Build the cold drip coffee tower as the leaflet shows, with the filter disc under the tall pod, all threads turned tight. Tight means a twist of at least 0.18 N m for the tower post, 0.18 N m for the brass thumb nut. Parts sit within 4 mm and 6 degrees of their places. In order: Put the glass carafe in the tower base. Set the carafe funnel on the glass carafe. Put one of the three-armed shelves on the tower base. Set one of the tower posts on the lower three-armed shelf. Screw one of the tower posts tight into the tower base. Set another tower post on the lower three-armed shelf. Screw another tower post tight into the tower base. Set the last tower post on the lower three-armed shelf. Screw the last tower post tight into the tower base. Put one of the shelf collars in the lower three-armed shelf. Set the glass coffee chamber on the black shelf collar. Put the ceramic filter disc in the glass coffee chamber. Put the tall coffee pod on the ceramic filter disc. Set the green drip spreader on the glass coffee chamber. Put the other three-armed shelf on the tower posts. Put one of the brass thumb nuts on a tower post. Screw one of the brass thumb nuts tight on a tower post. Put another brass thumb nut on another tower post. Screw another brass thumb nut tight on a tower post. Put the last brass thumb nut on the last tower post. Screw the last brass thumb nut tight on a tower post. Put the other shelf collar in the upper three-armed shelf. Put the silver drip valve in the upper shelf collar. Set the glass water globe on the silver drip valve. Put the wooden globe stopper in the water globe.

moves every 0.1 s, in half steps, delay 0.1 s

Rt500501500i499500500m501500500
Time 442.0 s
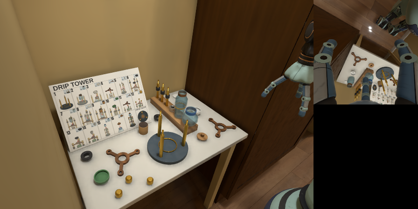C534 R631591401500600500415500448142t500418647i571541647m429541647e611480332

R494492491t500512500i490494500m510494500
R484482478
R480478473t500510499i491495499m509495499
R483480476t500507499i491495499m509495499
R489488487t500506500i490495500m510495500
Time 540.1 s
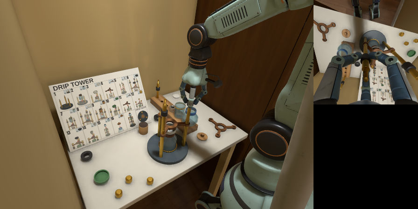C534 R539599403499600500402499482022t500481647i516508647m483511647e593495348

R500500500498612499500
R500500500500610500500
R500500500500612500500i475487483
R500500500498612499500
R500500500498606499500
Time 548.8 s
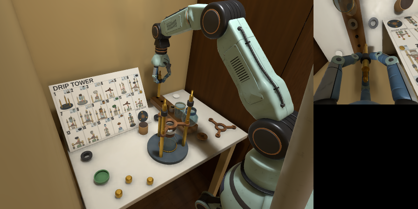C534 R510612476500600501400500504020t500482646i515509646m485508647e553525407

R502464425497414500500
R502464425497414500500
R500466424498414499500
R500466424498414499500
R500464424498414499500
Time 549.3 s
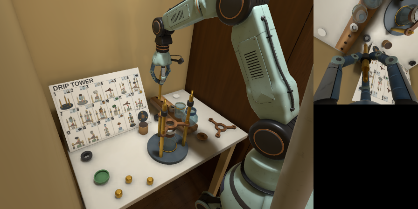C534 R510603455500600500429500429020t500482646i515509646m485508647e559511391

R502464425500414500500
R501466427500414500500
R502466425498414499500
R502468425498416499500
R502472425497416500500
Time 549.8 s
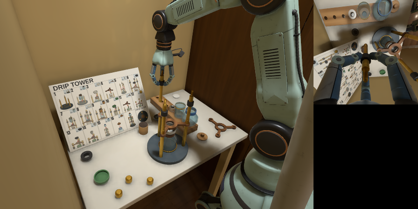C534 R511594434500600501504501400020t500482646i515509646m485508647e567502376

R501480430498420499500
R501488434498426499500
R500506456498452499500
R501520481497480500500
R501518496
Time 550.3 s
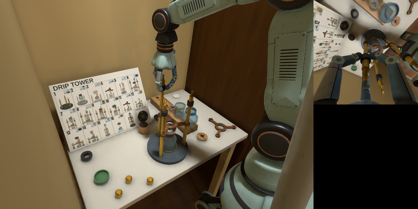C534 R511592418500600500561500420020t500482646i515509646m485508647e574498366

R500506500500498500500
hold
hold
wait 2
R498502499
R497504498
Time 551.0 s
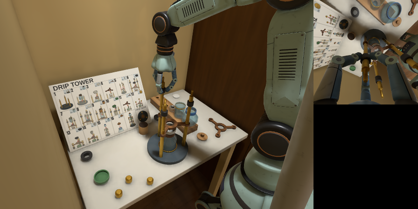C534 R511593418500600500562500422020t500482646i515509646m485508647e574498366

R498508499
R500510500
R500510500
R500510500
R500510500
